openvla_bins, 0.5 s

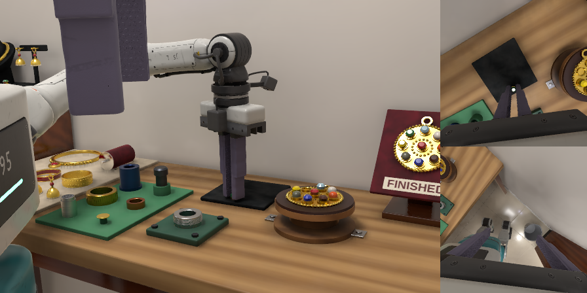R -62 -44 299, 3 97 24, 5 24 -97, 128. L 26 83 927, 3 97 25, 64 17 -75, 13. Base. Camera 331, -3 -97 -24

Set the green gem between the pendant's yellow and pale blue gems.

128 128 128 128 128 128 255 138 111 115 128 137 130 0 128 128 128
